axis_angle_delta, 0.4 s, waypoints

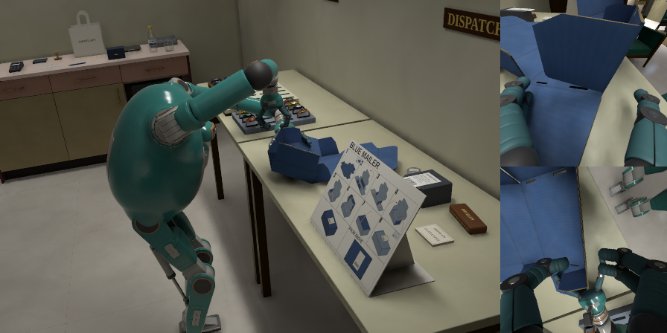R 431 4 167, 5 -1 -100, -91 41 -6, 38, tips 0 -28 130, 12 27 131, -12 27 131. L 503 88 44, 0 -93 -38, -100 0 0, 126, tips 0 84 140, 12 -83 141, -12 -83 141. Base. Camera 137 -1888 879, 9 91 -41, 99 -13 -9

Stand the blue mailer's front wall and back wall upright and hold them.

right position: 1.0 1.9 -0.2; rotation: 0.00 0.00 1.00 1.5; gripper: 3.8; thumb: 0.0 0.0 0.0; index: 0.0 0.0 0.0; middle: 0.0 0.0 0.0
left position: 0.0 0.0 -0.1; rotation: -0.26 0.83 -0.50 0.1; thumb: 0.0 -0.1 0.0; index: 0.0 0.0 0.0; middle: 0.0 0.0 0.0
base: 0.0 0.0 0.0
